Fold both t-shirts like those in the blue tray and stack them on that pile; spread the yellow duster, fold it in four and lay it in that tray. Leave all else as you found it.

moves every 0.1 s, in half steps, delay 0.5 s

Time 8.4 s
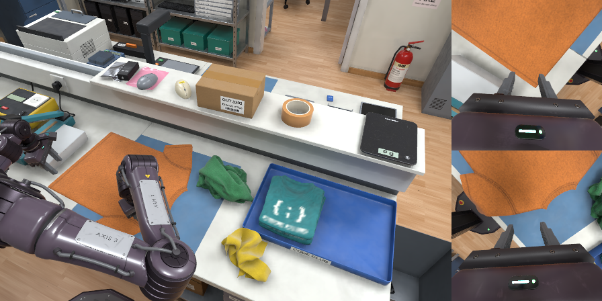C546 R430717389498598521581490558056e468644311 L335721444518598512502512401049e300688353

R461522498490482498500e488512553 L491518494496520509500
R465520499492482498500e489508549 L491516494498520508500
R469518498492484498500e492502546 L491514496499518506500
R472516497494486499496e491500543 L491512494499516506500
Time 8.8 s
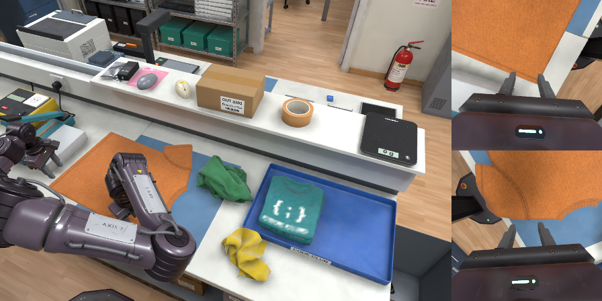C546 R420724389498599512568493573047e466649323 L333726442511599506479508403046e297688355

R476514498495488497500e492500537 L493508494499514506500
R480510497497490497500e492500531 L495508495499510504497
R488504499 L497504497500506502500
hold
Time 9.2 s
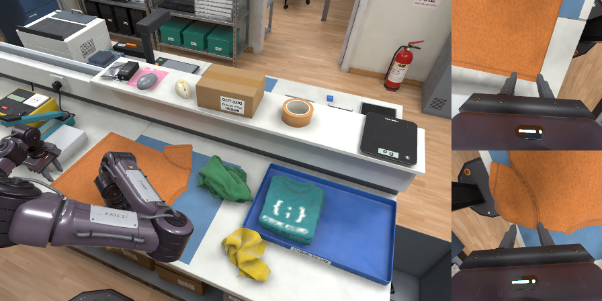C546 R412729389499600505556497583044e464652334 L331730441504600502463504407042e294689357

hold
hold
hold
hold
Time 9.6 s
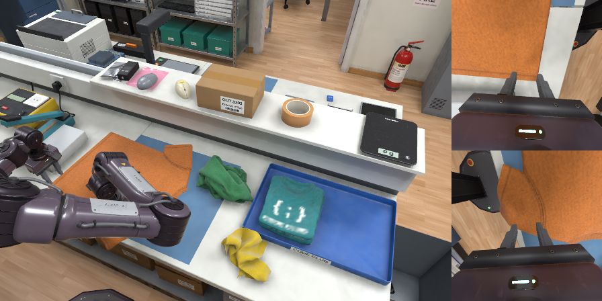C546 R407733388501600501548499588040e462652342 L330733440501600501453501412042e292689358

hold
hold
hold
L497498497
